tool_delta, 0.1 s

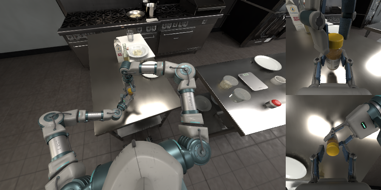R -98 608 423, -1 100 -2, -89 -1 -45, 55. L -98 665 427, 38 21 90, 92 0 -39, 42. Base. Head -18 58. Camera 751, 0 85 53, 100 0 0

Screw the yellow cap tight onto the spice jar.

R500500500500499498500 L500500500500500500488
